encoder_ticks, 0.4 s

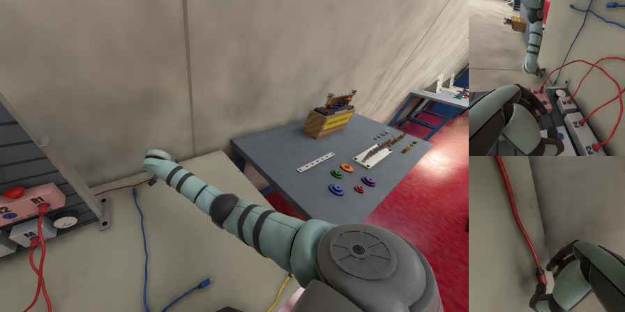R joints 62 7 -12 51 2 -91 44, 693 -213 8, -4 -57 -82, 100 -8 0, 13, tips 14 22 90, 15 57 91, 6 37 62. L joints 7 80 26 123 123 -78 -37, 441 340 234, 56 10 -82, -17 99 0, 13, tips 14 -22 90, 14 -58 92, 6 -37 62. Torso joints 201. Base. Head -38 31. Camera 159 -53 532, 58 -52 -63, -60 -79 11
2758,2131,1913,2628,2075,1016,2545,13,14,22,90,15,57,91,6,37,62,2129,2962,2342,3452,3450,1166,1631,13,14,-22,90,14,-58,92,6,-37,62,201,0,0,2048,1620,2401

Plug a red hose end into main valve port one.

2755,2131,1908,2616,2069,1032,2549,13,15,22,90,15,57,91,6,37,62,2130,2962,2341,3451,3450,1166,1631,13,14,-23,90,14,-57,91,6,-37,62,201,0,0,2048,1620,2401
